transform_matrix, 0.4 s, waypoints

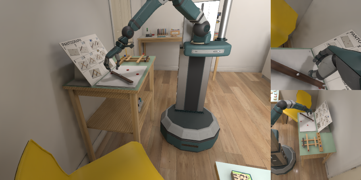R 443 -550 883, -1 -5 -100, 59 -80 4, 31, tips 15 24 124, 21 70 125, 4 69 125. Base. Camera 1270 -175 1174, -86 -25 -46, -24 97 -7
matrix: 0.806 0.592 -0.006 0.443 0.591 -0.805 -0.053 -0.550 -0.036 0.039 -0.999 0.883; gripper: 0.031; thumb: 0.015 0.024 0.124; index: 0.021 0.070 0.125; middle: 0.004 0.069 0.125
base: 0.000 0.000 0.000

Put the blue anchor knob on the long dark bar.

matrix: 0.933 0.360 -0.013 0.277 0.360 -0.932 -0.038 -0.581 -0.026 0.031 -0.999 0.882
